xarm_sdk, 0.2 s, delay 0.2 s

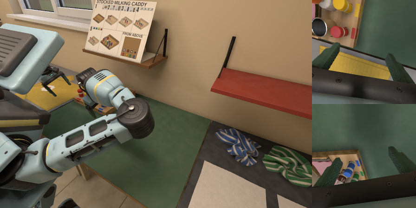R 461 -132 139, 27 15 -95, -96 1 -27, 99. L 470 213 142, 29 -16 -94, -96 1 -29, 97. Base. Camera 58 -664 607, 73 38 -57, 50 -87 5
right.set_servo_cartesian([461.1, -132.0, 138.9, -164.3, 8.3, -88.0])
right.set_gripper_position(762)
left.set_servo_cartesian([470.0, 213.0, 141.9, -162.7, -8.6, -93.2])
left.set_gripper_position(753)
base.move(0.0, 0.0, 0.0)

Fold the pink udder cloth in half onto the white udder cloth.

right.set_servo_cartesian([426.4, -168.2, 133.2, -171.0, 7.7, -88.9])
right.set_gripper_position(848)
left.set_servo_cartesian([429.3, 223.5, 135.0, -170.5, -8.0, -92.0])
left.set_gripper_position(850)
